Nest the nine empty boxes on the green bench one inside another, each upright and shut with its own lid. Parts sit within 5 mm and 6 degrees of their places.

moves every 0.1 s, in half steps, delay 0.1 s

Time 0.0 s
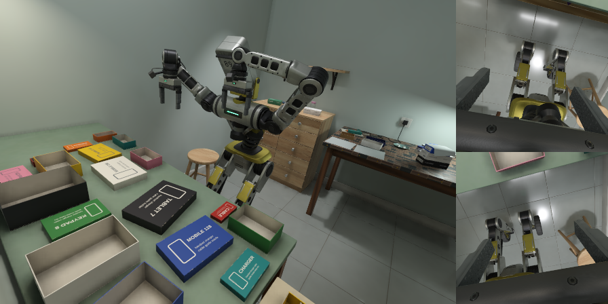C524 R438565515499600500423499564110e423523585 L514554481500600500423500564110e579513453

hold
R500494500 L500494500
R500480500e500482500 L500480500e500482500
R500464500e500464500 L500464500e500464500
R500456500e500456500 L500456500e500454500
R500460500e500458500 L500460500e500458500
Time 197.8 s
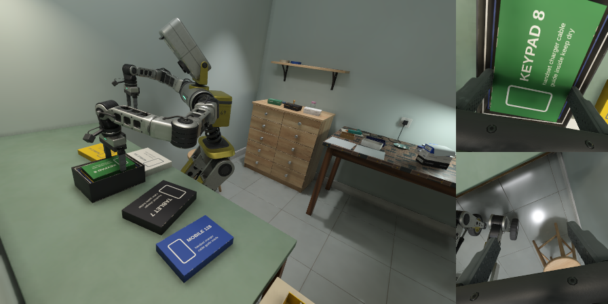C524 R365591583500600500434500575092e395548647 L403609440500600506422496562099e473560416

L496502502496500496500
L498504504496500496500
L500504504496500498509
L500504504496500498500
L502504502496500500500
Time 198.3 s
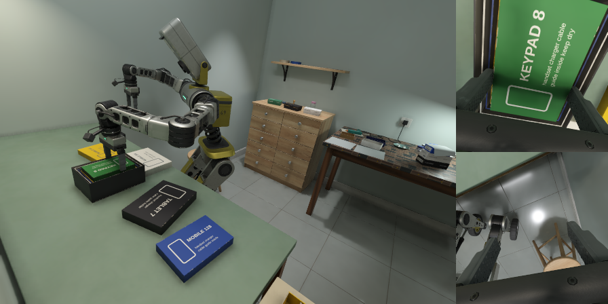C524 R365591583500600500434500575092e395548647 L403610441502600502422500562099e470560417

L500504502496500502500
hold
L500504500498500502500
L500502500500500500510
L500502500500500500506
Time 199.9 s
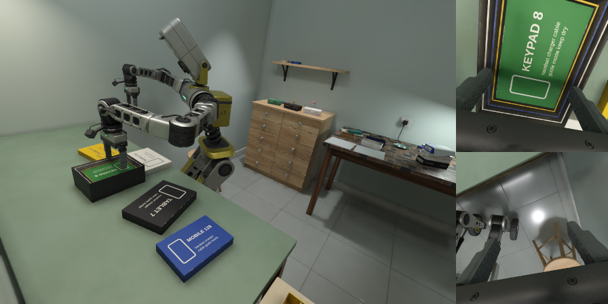C524 R365591582500600500434500575090e394548646 L403607441500600500422500562105e471559417

R487510437500472500469 L489474507500520500500
R485512425500466500500 L483488512500530500460
R485514421500464500500 L482496514500536500460e478492505
R482514419498464500500 L482500514500538500460
R483514421498464500500 L482500514500538500479
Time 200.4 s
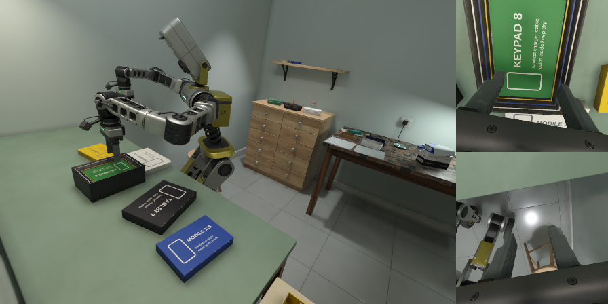C524 R361594564500600500415500553043e382546630 L400603444500600500438500579064e466557418

R483512421500464502500 L480502514500538500500
R482512419500464502500e471492427 L480500514500538500500
R484512419500464500500 L480500514500538500500
R485512421500464500500 L482500514500538500500
R483514421498464500500 L482500514500538500500
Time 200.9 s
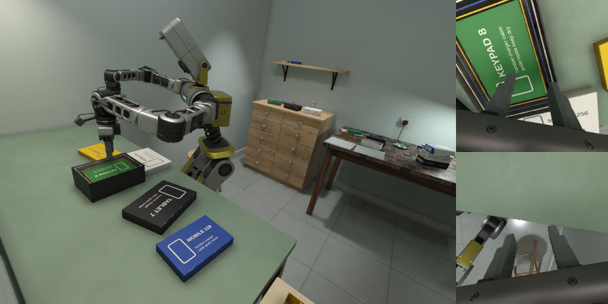C524 R356598543500600501402500522043e374545610 L395603448500600500470500595044e460558420

R483514421498464500500 L482500514500538500500
R483514421498466500500 L480500516500538500500
R485514421500466502500 L480500516500538500500
R485512423500466502500 L482500514500538500500
R486510435498470500500 L481500512500538500500e481494508
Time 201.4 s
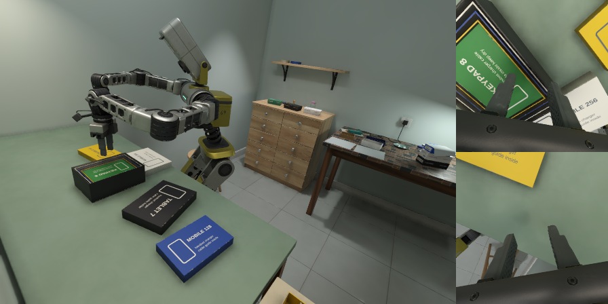C524 R351602522500600501401500489043e372548588 L389603452500600500505500600044e454558423

R490508453498478500500 L480500514500538500500e479494511
R495504476 L480500516500538500500e479496511
R497500492500496502500 L482502516500536500500
L482502514500536502500
L480500514500538502500
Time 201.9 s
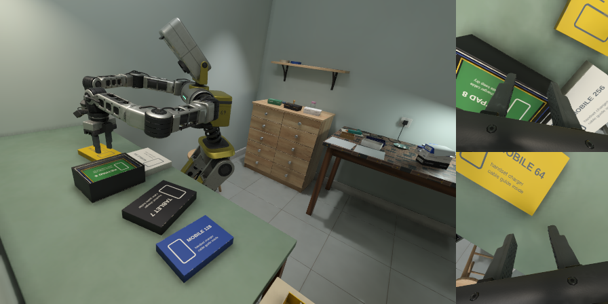C524 R349603513500600500403500476043e373549581 L385603455501600500536500593044e449557425

L482500514500538500500
R500500500 L482500514500538500500
L480500514500538500500
L480500514500538500500
L482500514500538500500
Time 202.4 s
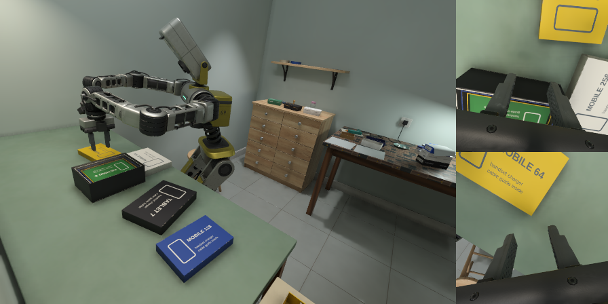C524 R349603513499600500403500476043e373549581 L379603460500600500569500572044e443557429

L482500514500538500500
L482500514500538500500
L482502514500538500500
L482500516500538500500
L482500514500536500500e482494514
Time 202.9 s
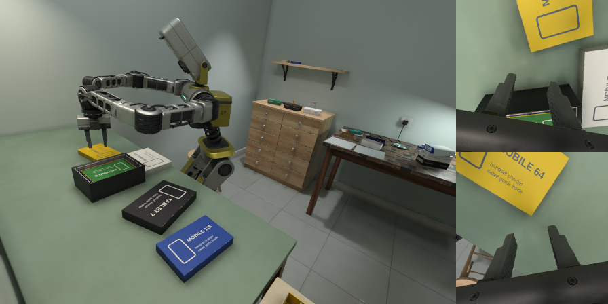C524 R349603513499600500403500476043e373549581 L374603464500600500590500544044e438558433

L483500512500530502500e487492510
L487500508500522502500
L493500505500512500500
L498500502500504500500
hold
